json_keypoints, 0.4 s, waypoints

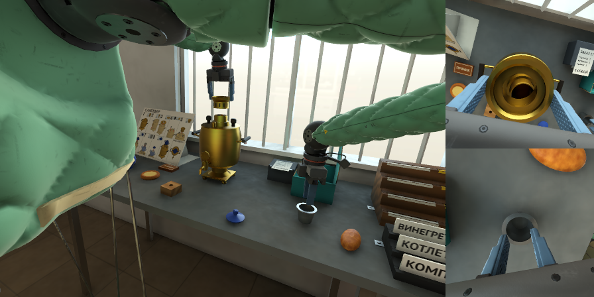R 569 -441 86, 0 1 -100, -94 -34 0, 34. L 775 -13 372, 17 0 -99, -1 -100 0, 93. Base. Camera -143 -465 437, 87 41 -28, 44 -90 3
{"right": {"points": [568.8, -441.7, 206.1, 594.1, -431.7, 86.1, 543.1, -450.1, 86.1]}, "left": {"points": [754.9, -12.5, 489.8, 774.7, -69.4, 371.5, 776.2, 43.8, 371.5]}, "base": [0.0, 0.0, 0.000]}

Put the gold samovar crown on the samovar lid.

{"right": {"points": [568.3, -441.5, 206.1, 593.7, -431.5, 86.1, 542.7, -449.9, 86.1]}, "left": {"points": [724.0, -30.5, 479.3, 743.6, -83.1, 360.9, 744.3, 21.9, 361.0]}}
